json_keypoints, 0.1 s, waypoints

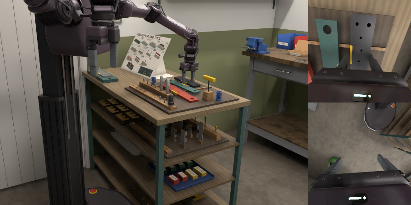R 339 -370 1156, 0 0 -100, 0 100 0, 110. L 339 685 850, -5 2 -100, 63 77 -1, 56. Base. Camera 780 -1169 1361, -32 89 -33, 94 34 1
{"right": {"points": [339.0, -369.8, 1276.4, 338.7, -434.8, 1156.4, 338.7, -304.8, 1156.4]}, "left": {"points": [344.4, 682.3, 969.5, 362.9, 714.4, 849.2, 314.8, 655.6, 850.1]}, "base": [0.0, 0.0, 0.000]}

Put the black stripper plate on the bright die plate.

{"right": {"points": [339.3, -369.7, 1276.9, 339.1, -434.6, 1156.8, 339.1, -304.6, 1157.0]}, "left": {"points": [343.9, 681.7, 973.5, 359.7, 710.5, 853.5, 318.0, 659.5, 853.8]}, "base": [0.2, 0.0, 0.000]}
